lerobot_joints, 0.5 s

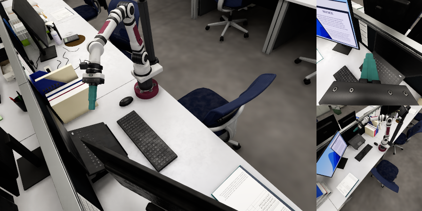R joints 59 1 102 16 33 146, 299 -403 408, 56 -55 -62, -73 -68 -7, 0. Camera 932 -444 1010, -57 32 -76, 59 80 -11
{"j1.pos": 58.9, "j2.pos": 0.9, "j3.pos": 101.7, "j4.pos": 16.0, "j5.pos": 33.1, "j6.pos": 145.6, "grip.pos": 0}

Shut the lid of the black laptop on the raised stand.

{"j1.pos": 66.5, "j2.pos": 3.9, "j3.pos": 99.9, "j4.pos": 14.0, "j5.pos": 28.8, "j6.pos": 152.2, "grip.pos": 0}
